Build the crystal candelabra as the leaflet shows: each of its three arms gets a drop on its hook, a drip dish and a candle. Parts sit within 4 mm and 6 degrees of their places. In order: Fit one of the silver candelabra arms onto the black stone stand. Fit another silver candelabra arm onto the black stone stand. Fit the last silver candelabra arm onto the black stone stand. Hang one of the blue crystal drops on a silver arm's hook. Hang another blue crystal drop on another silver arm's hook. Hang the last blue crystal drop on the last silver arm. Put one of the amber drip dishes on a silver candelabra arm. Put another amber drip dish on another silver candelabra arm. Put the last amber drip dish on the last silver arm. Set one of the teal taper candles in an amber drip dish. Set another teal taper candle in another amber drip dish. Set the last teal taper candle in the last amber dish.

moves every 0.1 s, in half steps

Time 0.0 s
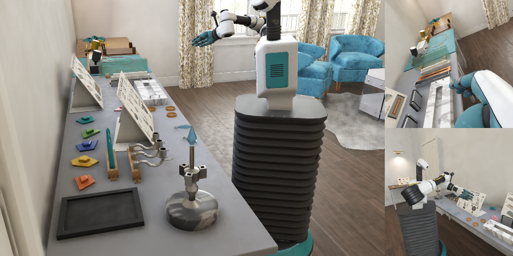C524 R502580729413549502504503600096t515488623i521606624m504606625r487607622l472604602e606561748

R497496493
hold
Ri501500500r500489501l500498501
Ri502500500m501500500r500458494l502476507
Rm502500500r502436467l506446496
Rm502500500r503448447l507438468
Ri501500500r502475456l504462454
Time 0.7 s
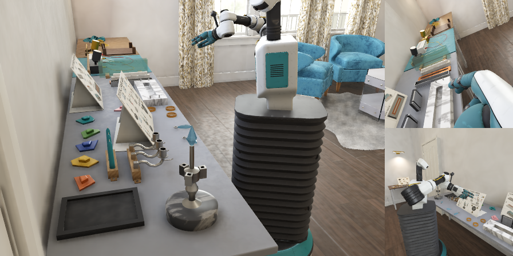C524 R502580729413549501504503600096t515488623i523606624m506606625r489543592l477551598e606561748

Rl502488462
Rl500500484
Rr500501495l501500495
R497492495
R499482494e497504504
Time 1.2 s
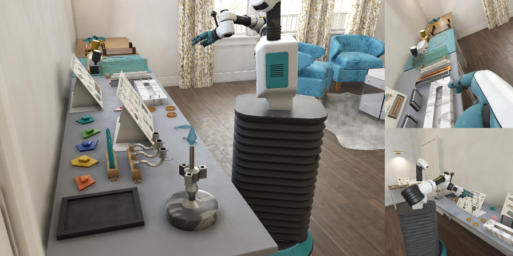C524 R502580729413549501504503600096t515488623i524605624m506606625r490540567l479539561e606561748

R499468494l500500499e492510509
R499454494e488512512
R499448494e482512511
R499440494e478512508
R497434495e475508505
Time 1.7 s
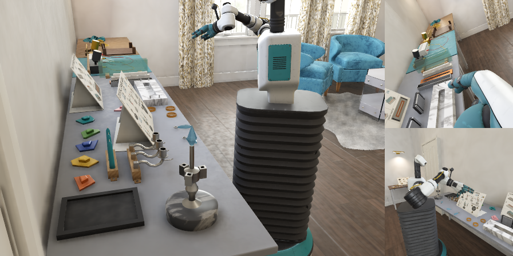C524 R503570729413549501503503600096t515488623i524605624m506606625r490540566l479539560e602565751

R495440495e483490503
R495446495e490476500
R497450493e498466500
R497446493e496466499
R497448495e500460498
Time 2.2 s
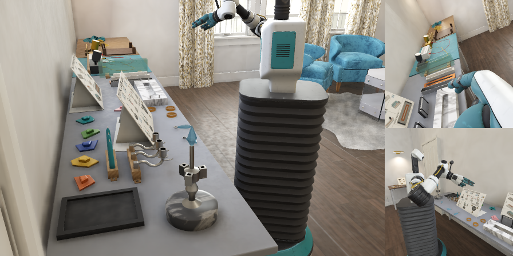C524 R502556729413549501503503600096t515488623i524605624m506606625r490540566l479539560e597561751

R497446495e500460498
R497450495e504454499
R497448495e504454499
R497450495e506452499
R497450495e506452499
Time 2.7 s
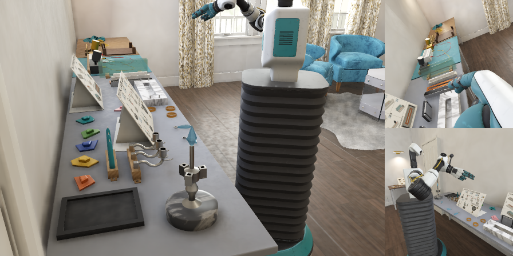C524 R502544729413549501504503600096t515488623i524605624m506606625r490540566l479539560e596553750

R497450495e506450499
R497452495e508448500
R497458495e514444501
R497468495e516448501
R497480495e514464501
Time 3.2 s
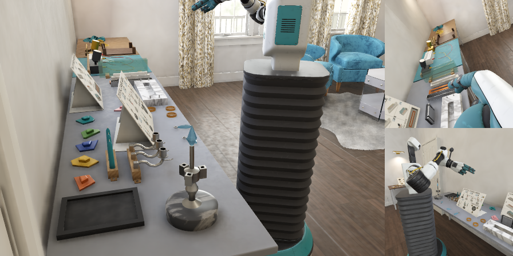C524 R502534729413549502504503600096t515488623i524605624m506606625r490540566l479539560e596542750

Re510484502
hold
hold
hold
R499494496
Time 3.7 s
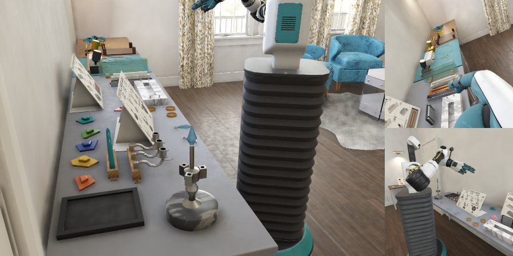C524 R502534729413549502504503600096t515488623i524605624m506606625r490540566l479539560e596541750

hold
R497498493
R492502488494498501500
R485508481487494502500
R480514474479490504500
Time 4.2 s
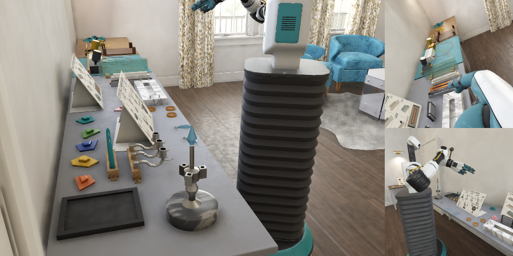C524 R501535728412548498502507600096t515488623i524605624m506606625r490540566l479539560e596542750

R476520465471488505500
R472526456462486505500
R467530447454486508500
R466532441444486508500
R467528435433486508500
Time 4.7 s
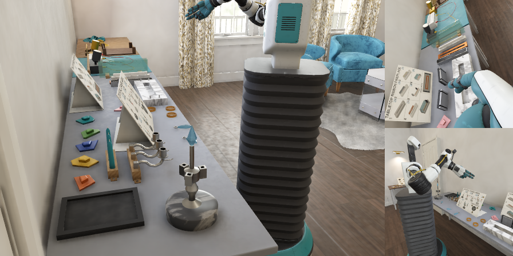C524 R494542717412538473490540591096t515488623i524605624m506606625r490540566l479539560e594546749

R468526431425488508500
R469520429415490507500
R470514431405494507500
R471504440397500505500
R470496452390506502500
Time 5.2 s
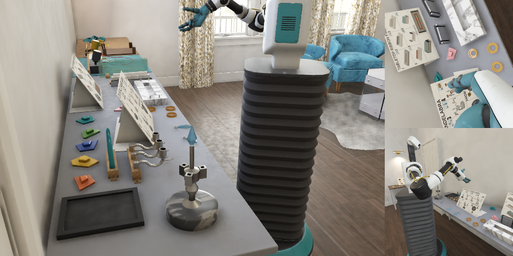C524 R487546700412503452482590539096t515488623i524605624m506606625r490540566l479539560e594555747

R469488468382510498500
R465484489376516497500
R463486513371522494500
R462492538369528492500
R462502564368532489500
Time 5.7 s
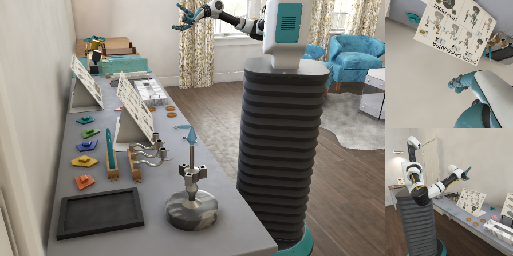C524 R479543701406469484483580443096t515488623i524605624m506606625r490540566l479539560e595566743

R465518587368538488500
R470538608366542487500
R477560622370546488500
R485582634376550489500
R499604638380554488500
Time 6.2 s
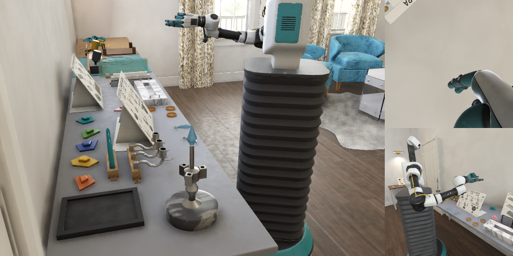C524 R472555731410497543457491410096t515488623i524605624m506606625r490540566l479539560e601576737

R515622635388556489500
R531634628396558491500
R545644616404560490500
R558648604412560492500
R567646588422560494500
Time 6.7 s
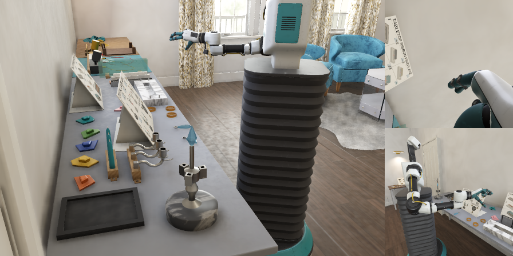C524 R482591763439553559424440475096t515488623i524605624m506606625r490540566l479539560e607585731

R573636575432556493500
R576628559442552493500
R573610544452546493500
R567594531461542493500
R559576523469534494500
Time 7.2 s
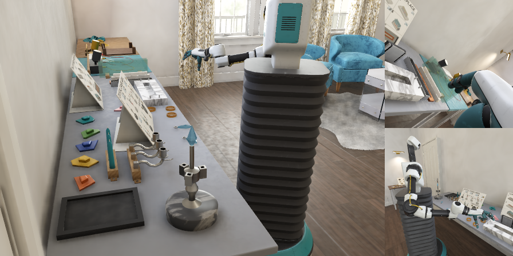C524 R501623777465582546424447537096t515488623i524605624m506606625r490540566l479539560e613589726

R546556515478526496500
R531536510487518495500
R516518503493510497500
hold
hold
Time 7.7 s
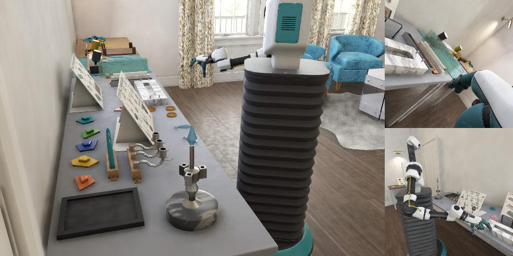C524 R508633780474588540429455554096t515488623i524605624m506606625r490540566l479539560e614590725

hold
hold
hold
R498494498
R499492496
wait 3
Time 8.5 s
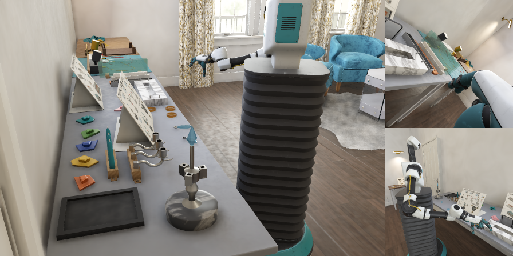C524 R508632779474588540429454553096t515488623i524605624m506606625r490540566l479539560e615590725

R512496480494510501500t500506501i500491501m500493500
R524494460488518500500t500512501i500485501m500488500
R537490442482526499500t500513501i500486501m500488500
R543486433478532498500t500513500i500489500m500488500
R548484430478534498500t500512500i500489500m500488500
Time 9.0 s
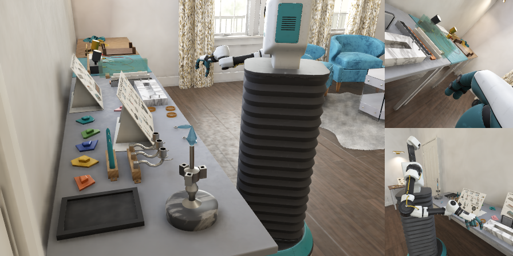C524 R515631770480592534439461569074t515502624i524589626m506593625r490540566l479539560e619590723

R548484430478532496500t500513500i500490500m500488500
R544486439480528496500t500513500i500489500m500488500
R536488450482524497500i500495500m500493500
R520492469t500503500i500496500m500495500
Rt500502500m500496500
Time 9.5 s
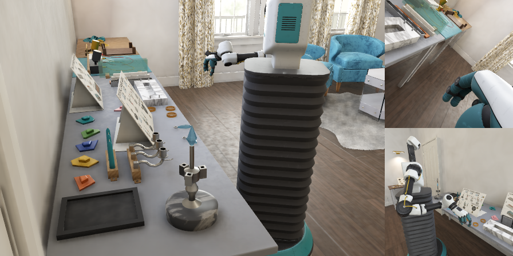C524 R525628756488597523455474585044t515517624i524576626m506577625r490540566l479539560e623591721

Rt500503499i500496499m500497499r500500499
Rt500501500i500499500m500498500r500501500
R498496498t500504500i500497500m500497500r500501499
Rt500499500i500501500m500500501r500501500 B500502504
Rm500501500 B498508514
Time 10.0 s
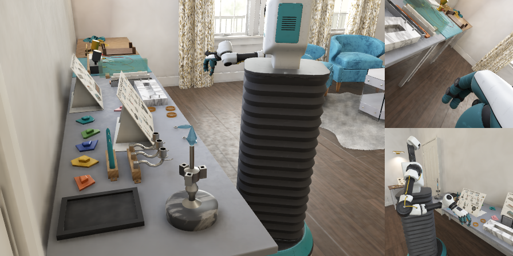C524 R525628756488597523454474585038t515520624i524573625m506573625r490541566l479539560e623591721

B496516530
B494524546
Rr500499500 B493531558
B491537567
B490540574
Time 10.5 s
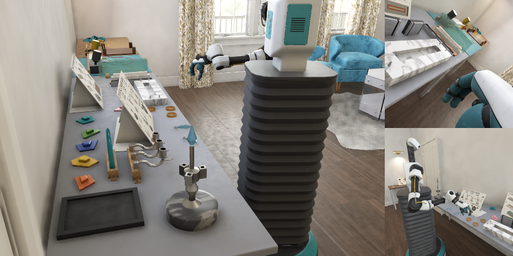C524 R505628729484597521441474576041t515519624i524575625m506575625r490540566l479539560e608591710

B490540575
B490539574
B491535567
B492530558
B494524545
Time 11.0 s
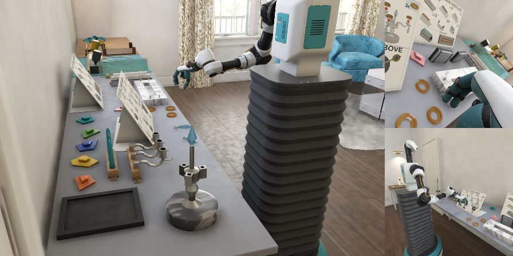C524 R484628681479597516423474558041t515519624i524575625m506575625r490540566l479539560e589591692

B496516530
B499508514
B501505510
B503510519
B505519536
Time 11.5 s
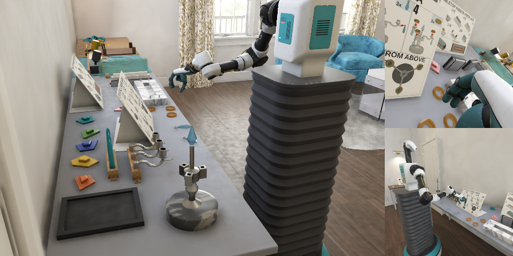C524 R479629668478597514419474552041t515519624i524575625m506575625r490540566l479539560e583590685

B507528551
B508535562
B509540570
B509542574
B509542575
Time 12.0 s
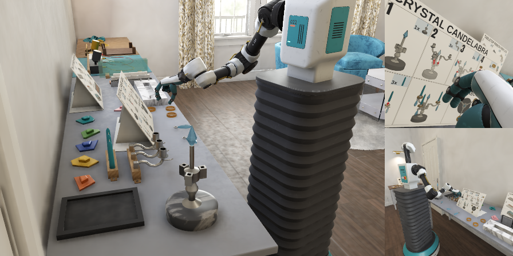C524 R467628615475597509409474532041t515519624i524575625m506575625r490540566l479539560e565591659

B508540572
B507535564
B506529553
B505521539
B503513524
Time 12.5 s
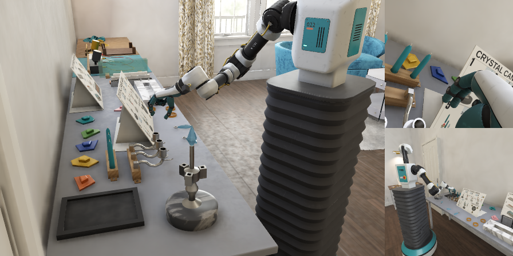C524 R466628573474597504404474514041t515519624i524575625m506575625r490540566l479539560e553591633

hold
hold
hold
hold
hold
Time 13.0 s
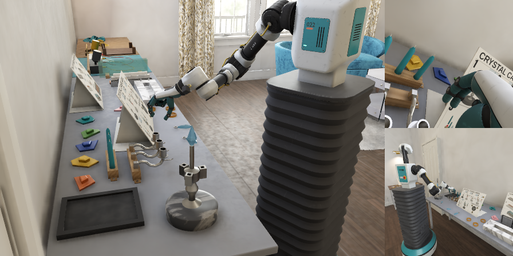C524 R466629572474597504404474513041t515519624i524575625m506575625r490540566l479539560e552591631

hold
hold
hold
hold
hold
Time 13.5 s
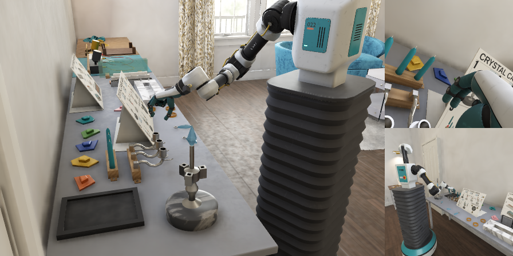C524 R466628572474597504404474513041t515519624i524575625m506575625r490540566l479539560e553591631

hold
E496500
E478498
E450496
E416493
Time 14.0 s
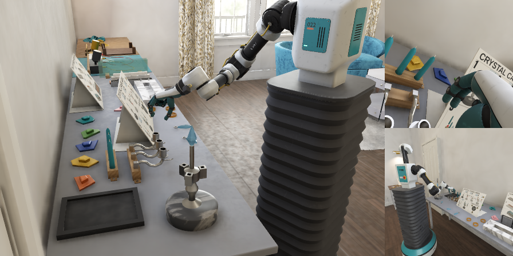C524 R467628572474597504404474513041t515519624i524575625m506575625r490540566l479539560e553591631

E384491
E359489
E344487
E341487
E349487
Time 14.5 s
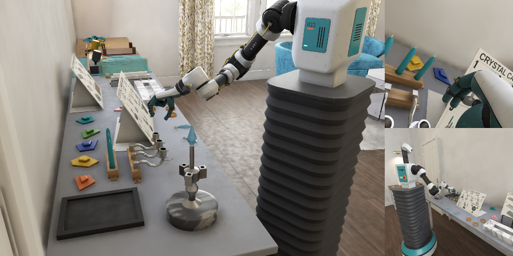C524 R466628572474597504404474513041t515519624i524575625m506575625r490540566l479539560e553591631

E368489
E397492
E433495
hold
hold
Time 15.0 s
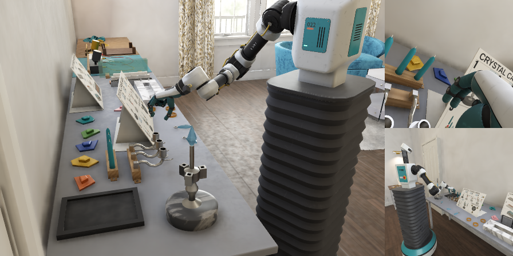C524 R466628572474597504404474513041t515519624i524575625m506575625r490540566l479539560e553591631

hold
hold
hold
hold
R482522491
R467548483500502500500
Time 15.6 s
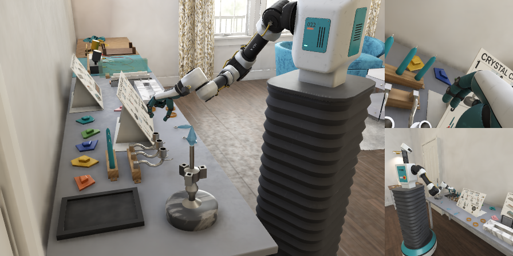C524 R464631571474597504404474513041t515519624i524575625m506575625r490540566l479539560e553592629

R463568486
R472564492
R486542500
hold
R502498500
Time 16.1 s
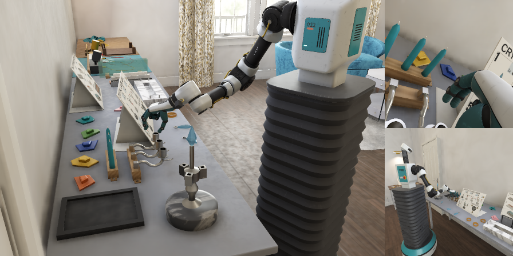C524 R459642570474597504404474514041t515519624i524575625m506575625r490540566l479539560e556601619

hold
hold
R502510498
R500522500
R502536500
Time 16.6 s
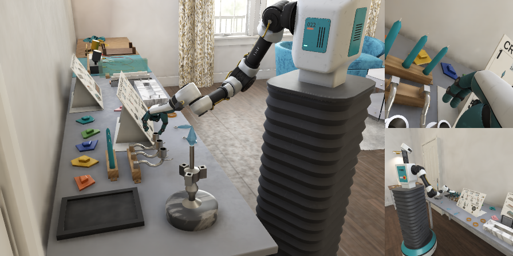C524 R460645570474597504404474514041t515519624i524575625m506575625r490540566l479539560e557601618

R502538500
R502536498498500500500
R500528498t500504500i500496500m500495500
R500518498
R502510498i500496500m500495500
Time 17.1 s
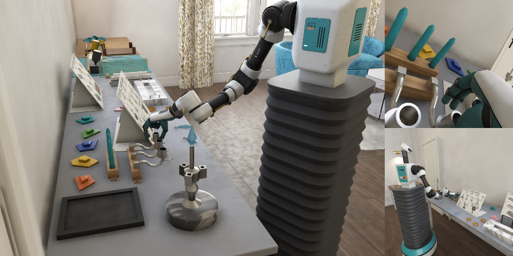C524 R460652570474597503404474514035t515521624i524571625m506571625r490540566l479539560e559604615

R502504498t500503500i500496500m500495500
Rt500498500i500496500m500495500
Ri500496500m500495500
Ri500496500m500495500
Ri500496500m500495500
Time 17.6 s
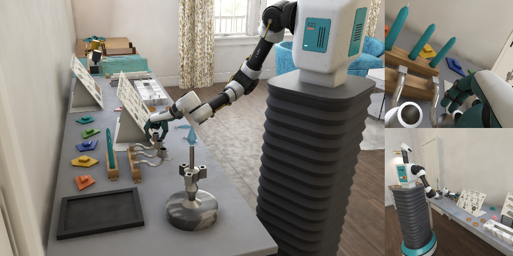C524 R460653570474597503404474514030t515520624i524565625m506564625r490540566l479539560e559604614

Ri500496500m500495500
Ri500496500m500495500
Ri500496500m500497500
Ri500495500m500500499
Ri500495500
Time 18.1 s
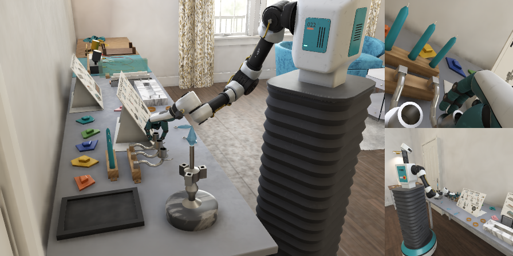C524 R460653570474597503404474514026t515519624i524559625m506561626r490540566l479539560e560604614

Ri500495500
Ri500495500
Ri500495500
Rt500502500
Rt500508500i499498499m500497499l500500499
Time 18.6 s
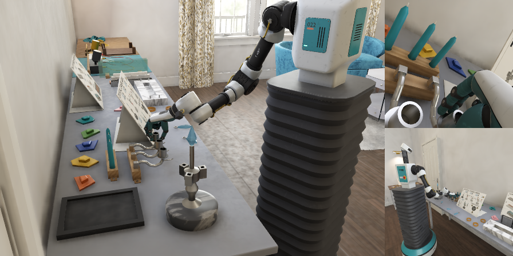C524 R460653570474597503404474514023t516519624i524552626m506562625r490540566l479539560e560604614

R500498500t500511499i499498499m500496499r500500497l501500497
Ri499499499
Rt500511498i500497499m500493498r500500497l501501497
Rt500511498i500496499m500491497r500500497l501501497
Rt499512497i499496498m500490496
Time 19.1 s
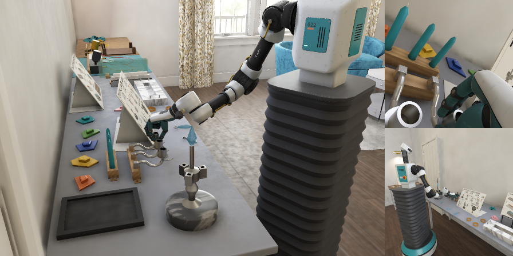C524 R460653570474597503404474514015t517525624i523549624m506561626r490540562l479540556e559604615

Rt500514496i499497498m499491496r500500497l500500498
R500492500t500516496i499497499m499490496r500500497l500500498
R502476500500500502500i500498499m499490495l500500498
R504458499501500504500t499512497i499496499m499489496r500501498l500501498
R506450501501500504500t500510497i499493498m499489496r500501498
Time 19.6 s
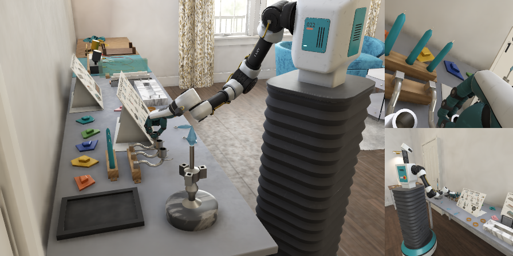C524 R459648570473596503405473514000t517538621i523547623m506556624r490540558l479540552e559603616

R506450501499500504500i498493498l500501499
R506458501t500509497i498492497m500491497r500501499l500501499
Rt501511497i498494498m500495499l500501499
R500490498500500502500r499502499
Rt499499503i501504501m500504504r500499509l501498509
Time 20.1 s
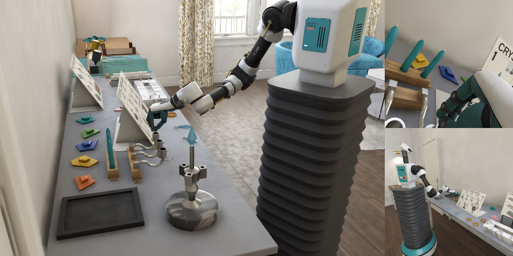C524 R460642571471596502405471514000t516539622i523547625m506546622r490542557l478542551e557600620

Rt499500503
Rt499500502i500504501m501506503r500499506l500499505
R509480494500500498500t500488500i501518500m500518500r500500502l500500502
R521452490497500496500t500481500i500523501m500525501r500500501
R513462494497500494500m500520500
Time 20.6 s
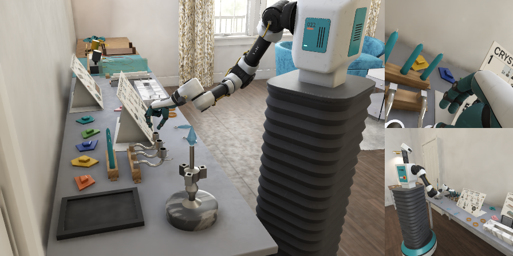C524 R461638570472596501405472514020t515529625i524563626m506564625r490540565l479539559e557599622

R492510503499502494500i499512500
R479536508
R486526502
R496504499500500498500
hold
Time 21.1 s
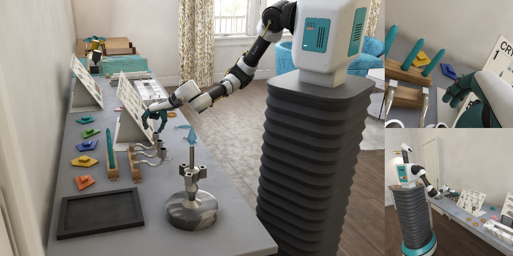C524 R459642571475597501404476515041t515519625i523575626m506575625r490540566l479539560e555599621

R502496498500500500500
hold
hold
R500508498
R500522498
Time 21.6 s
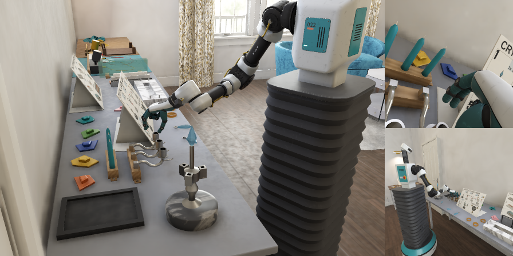C524 R459643571475597501404475515041t515519625i523575626m506575625r490540566l479539560e556599621

R502536498
R502540498
R502536500
R502530500t500507500i500494500m500495500
R502520500
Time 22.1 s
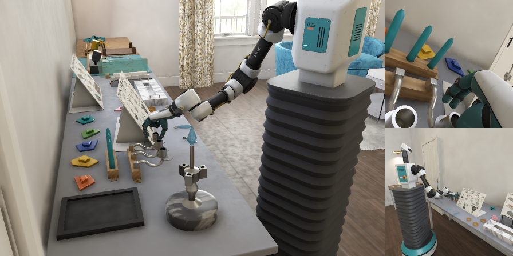C524 R460652571475597501404475515036t515521625i523572626m506572625r490540566l479539560e559603616

R502510498t500507500i500494500m500495500
R500504498t500501500i500494500m500495500
Ri500494500m500495500
Ri500494500m500495500
Ri500494500m500494500
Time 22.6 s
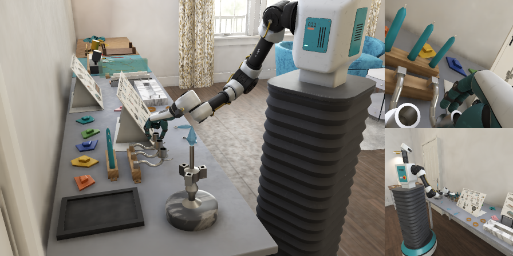C524 R460653570475597501404475515027t515522625i523564626m506565625r490540566l479539560e559603616

Ri500494500m500495500
Ri500494500m500494500
Ri500493500m500494500
Ri500493499m500499499
Rt500505499i500497499m500498499
